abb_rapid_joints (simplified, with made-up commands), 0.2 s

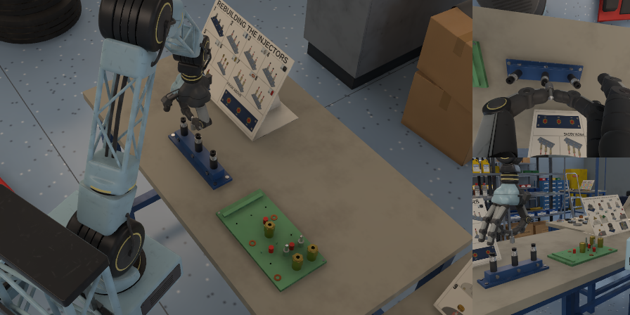R joints -6 22 14 119 -4 39 -52, 584 177 160, 0 5 -100, 29 96 5, 5, tips 0 -16 157, 30 95 176, 0 12 160, -30 95 176. Torso joints 523. Camera -392 -682 1434, 54 39 -74, 58 -81 0
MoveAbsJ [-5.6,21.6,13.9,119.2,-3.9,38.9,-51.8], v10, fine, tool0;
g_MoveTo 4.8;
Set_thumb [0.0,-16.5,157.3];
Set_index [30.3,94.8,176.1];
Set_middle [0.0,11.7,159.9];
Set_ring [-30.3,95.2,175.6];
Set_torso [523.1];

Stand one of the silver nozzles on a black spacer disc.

MoveAbsJ [-9.8,24.6,14.0,113.6,-4.9,41.3,-47.1], v300, fine, tool0;
g_MoveTo 0.0;
Set_thumb [0.0,-13.3,155.7];
Set_index [30.3,94.7,176.1];
Set_middle [0.0,7.0,157.7];
Set_ring [-30.3,95.3,175.6];
